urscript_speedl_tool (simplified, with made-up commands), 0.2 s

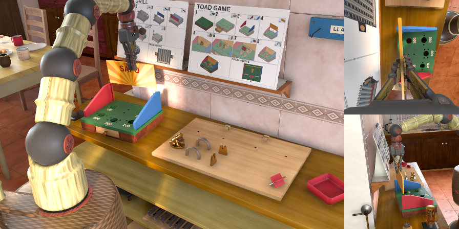R -210 558 1591, 4 100 -2, -51 0 -86, 7. Base. Camera 829, -3 46 89, 100 6 0

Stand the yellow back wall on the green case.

speedl(in_tool([-0.008, 0.002, 0.038, -0.03, 0.00, -0.02]), a=5)
rq_move(254)
set_base([0.000, 0.000, 0.00])
